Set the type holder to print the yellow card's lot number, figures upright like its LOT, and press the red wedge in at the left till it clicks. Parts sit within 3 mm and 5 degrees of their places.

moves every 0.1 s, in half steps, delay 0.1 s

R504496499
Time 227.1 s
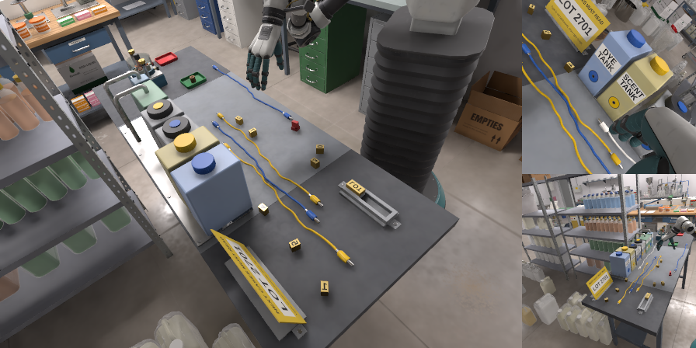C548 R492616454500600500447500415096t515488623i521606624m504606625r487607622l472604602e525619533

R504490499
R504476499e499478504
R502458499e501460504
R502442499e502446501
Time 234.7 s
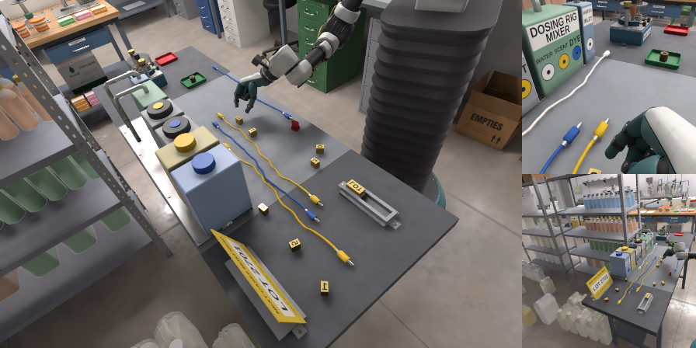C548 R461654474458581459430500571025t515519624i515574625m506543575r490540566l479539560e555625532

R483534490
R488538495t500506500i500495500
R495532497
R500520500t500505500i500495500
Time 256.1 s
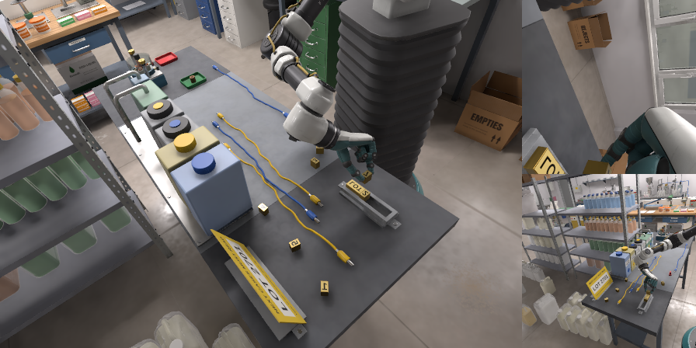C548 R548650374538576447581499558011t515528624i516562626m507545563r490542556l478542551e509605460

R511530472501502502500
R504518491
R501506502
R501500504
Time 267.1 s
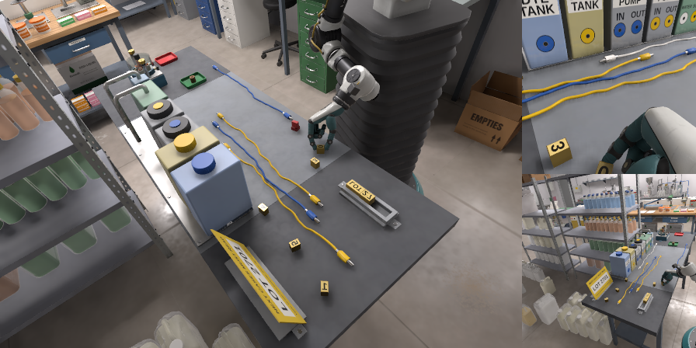C548 R525664424490582444402501518010t515529624i515563625m506544572r490541564l479539557e542624525

R502480499m500500497r500500497
R506460492499496502500m500500497l500501498
R513436478501490502500m500500497r500500497l500500498
R525426449500480500500
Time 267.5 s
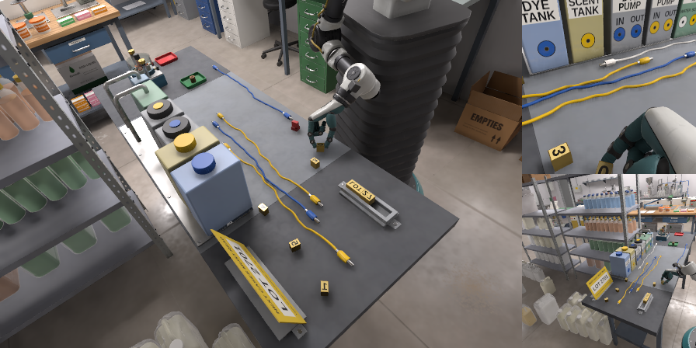C548 R525660423490581443401499517010t515529624i516563625m506544568r490540560l479540554e542624524

R540436414500466500500m500500497r500501497l500501498
R551456386500456500500
R560476371501450502500t502511498m500500497l500501498
R561490367500448500500m500501498r500501499l500501499
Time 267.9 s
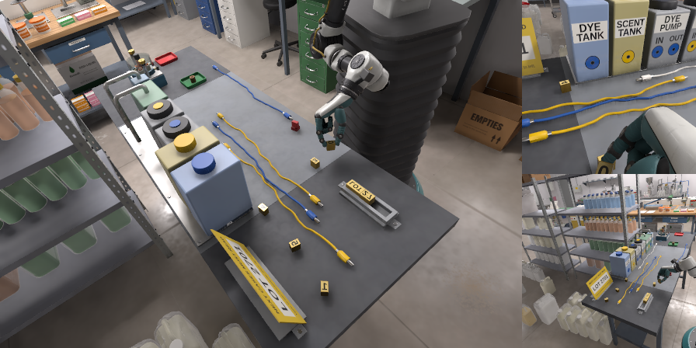C548 R533649406503581442400500493010t515529624i516563625m506544565r490541557l478541552e543629509

R562498366500446500500
R561504367500446500500
R560512371500448500500r499501499
R553522386500454500500
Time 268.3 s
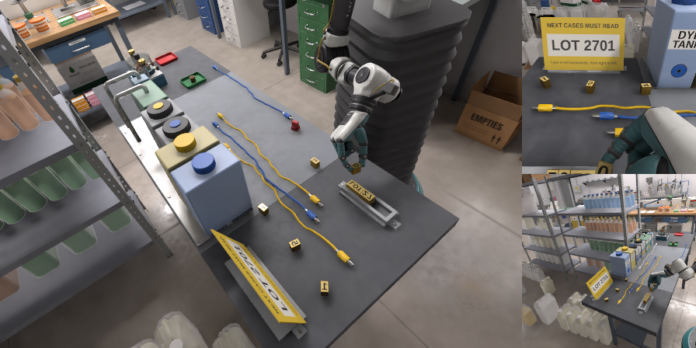C548 R545649380523582447409499459010t515529624i516563625m506545563r490542557l478542551e545631490

R540530414500466500500
R523530450500480500500
R511522480
R504512499
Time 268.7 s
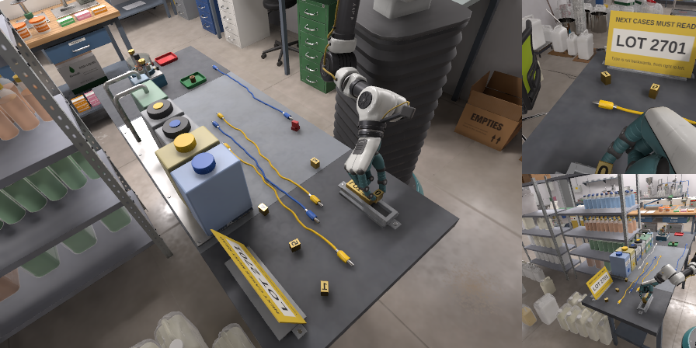C548 R552655364533582454419499441010t515529624i516563625m506545563r490543556l478542551e547630481

R503504503498500499500
hold
hold
hold
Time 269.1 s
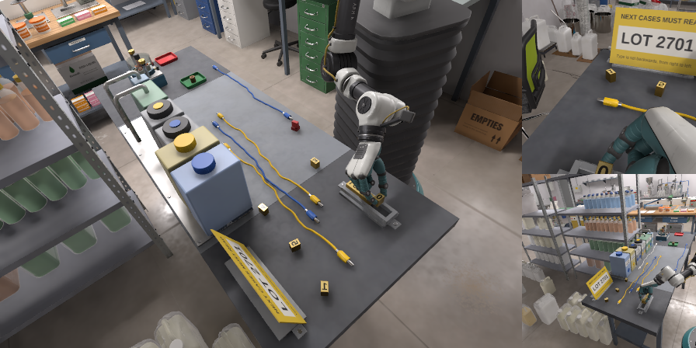C548 R552656364534582453419499441010t515529624i516563625m506545563r490543556l478542551e547630481

hold
hold
R501496502
R499496502
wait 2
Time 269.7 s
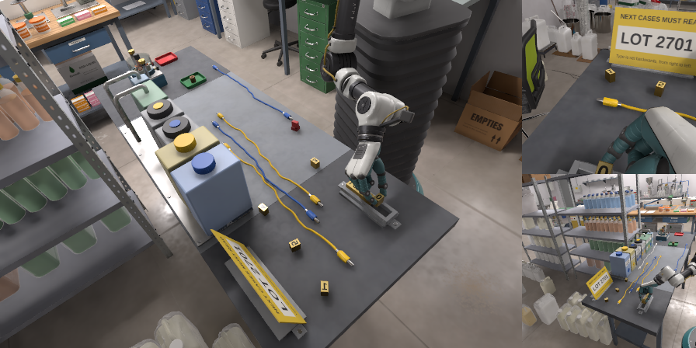C548 R552656364534582453419499441010t515529624i516563625m506545563r490543556l478542551e547630481

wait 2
R503500503502502499500
R502502506502504499500
R502504506
R499506504500504500500
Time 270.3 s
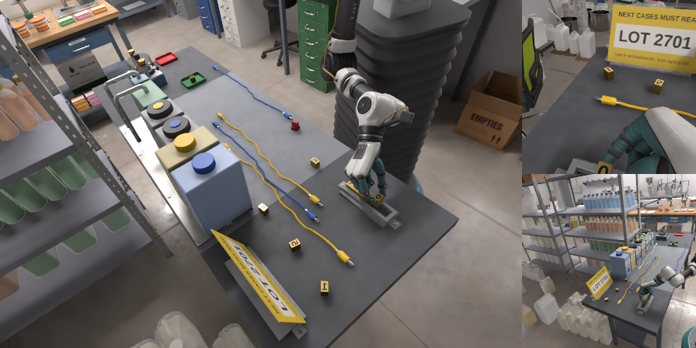C548 R552657365533582453418500442010t515529624i516563625m506545563r490543556l478542551e547631482

R501508502
R501508502
R501508502
R501508502
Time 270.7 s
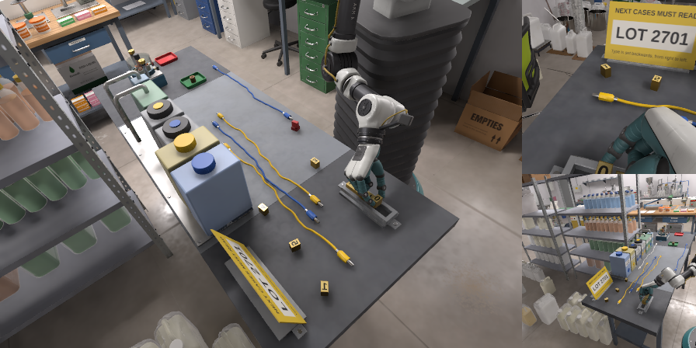C548 R552659365533582453418500443010t515529624i516563625m506545563r490543556l478542551e548631482

R501510502
R501510504
R499506504
R498500507
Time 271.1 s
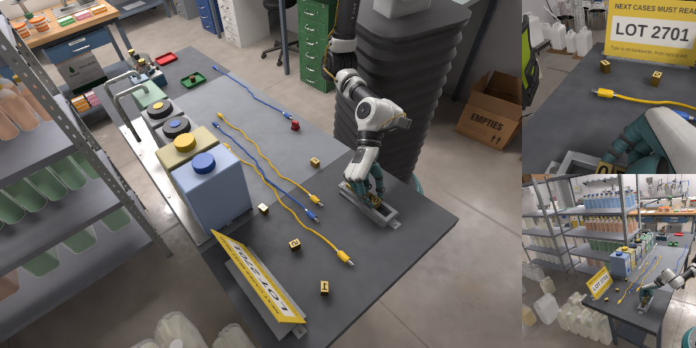C548 R552662366533582453418500443010t516529624i516563625m506545563r490543556l478542551e548631483

hold
hold
hold
R501498504t500507498i500493498
R499496504t500501500i500499500
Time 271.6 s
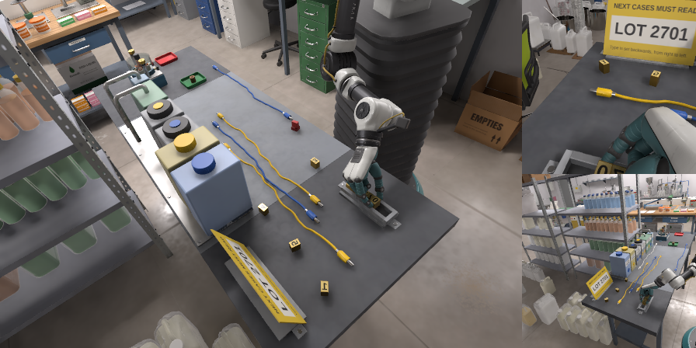C548 R551662366533582453418500443010t516529624i516564626m506545563r490543556l478542551e547631483

R499486504t500498500i500502500
R497472503502500499500t500496500i500504500
R488446501505498505500t500493500i500508500m500500502r500499501l500499501
R475428501513494511500t500492500i500509500m500499505r500499504l500498504
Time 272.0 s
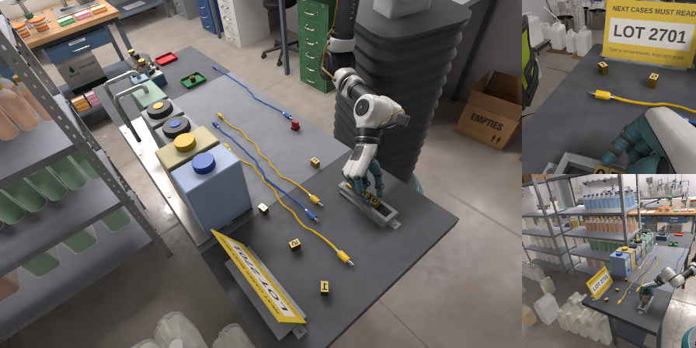C548 R550657367532583454418500443017t516525625i515568626m506545564r490542556l478541551e545630483

R448426500526490520500i500506500m500500506l500499503
R423438501539486529500t499498500m500500506r500499507l501498503
R405458502546484537500m500500505l501499504
R403478502549482540500m500499504r500499505l501499504
